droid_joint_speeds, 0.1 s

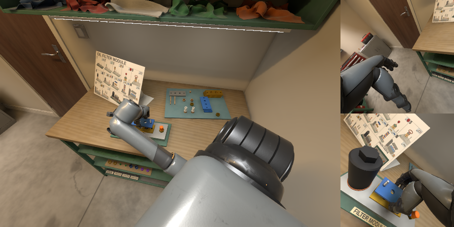R joints 4 1 -13 113 -33 -102 60, 497 -271 94, 0 1 -100, 54 -84 -1, 48, tips 17 15 123, 27 79 125, 6 79 124, -14 43 57. L joints 20 47 -7 128 39 -97 36, 542 273 254, 0 0 -100, -100 0 0, 96, tips 17 13 122, 29 -106 123, 6 -107 125, -18 -107 121. Torso joints 731. Base. Head -48 48. Camera 103 -58 624, 45 -50 -74, -74 -67 0

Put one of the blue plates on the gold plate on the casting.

[-0.14, 0.30, -0.20, -0.16, 0.25, 0.19, 0.41, 0.65, 0.000, 0.000, 0.000, 0.000, 0.000, 0.000, 0.000, 0.000, 0.000, 0.000, 0.000, 0.000, -0.01, 0.00, 0.00, 0.00, 0.00, 0.01, 0.00, 0.00, 0.000, 0.000, 0.000, 0.000, 0.000, 0.000, 0.000, 0.000, 0.000, 0.000, 0.000, 0.000, 0.003, 0.000, 0.000, 0.00, 0.00, 0.00]
